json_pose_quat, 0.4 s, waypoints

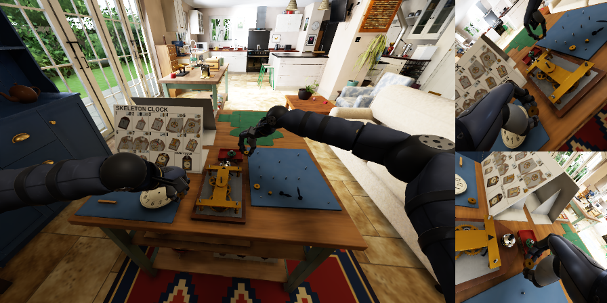R 669 -43 113, 1 0 -100, 72 69 0, 16, tips 15 31 124, 24 61 125, 6 62 125, -10 42 56, -22 41 51. L 428 175 113, 0 0 -100, -98 21 1, 16, tips 15 -33 123, 24 -63 125, 6 -63 125, -10 -42 56, -22 -42 51. Base. Camera 137 6 509, 80 5 -60, 6 -100 0
{"right": {"position": [0.669, -0.043, 0.113], "rotation": [0.003, 0.393, 0.919, 0.001], "gripper": 0.016, "thumb": [0.015, 0.031, 0.124], "index": [0.024, 0.061, 0.125], "middle": [0.006, 0.062, 0.125], "ring": [-0.010, 0.042, 0.056], "little": [-0.022, 0.041, 0.051]}, "left": {"position": [0.428, 0.175, 0.113], "rotation": [0.001, 0.627, -0.779, -0.003], "gripper": 0.016, "thumb": [0.015, -0.033, 0.123], "index": [0.024, -0.063, 0.125], "middle": [0.006, -0.063, 0.125], "ring": [-0.010, -0.042, 0.056], "little": [-0.022, -0.042, 0.051]}, "base": [0.000, 0.000, 0.000]}

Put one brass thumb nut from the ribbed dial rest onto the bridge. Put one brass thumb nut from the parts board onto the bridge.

{"right": {"position": [0.612, -0.012, 0.103], "rotation": [0.000, 0.393, 0.920, 0.001], "gripper": 0.001, "thumb": [0.017, 0.047, 0.119], "index": [0.022, 0.052, 0.122], "middle": [0.006, 0.054, 0.122], "ring": [-0.011, 0.043, 0.056], "little": [-0.021, 0.041, 0.051]}, "left": {"position": [0.439, 0.120, 0.102], "rotation": [-0.001, 0.725, -0.689, -0.001], "gripper": 0.001, "thumb": [0.017, -0.048, 0.118], "index": [0.023, -0.054, 0.123], "middle": [0.006, -0.056, 0.122], "ring": [-0.010, -0.043, 0.056], "little": [-0.021, -0.041, 0.051]}}
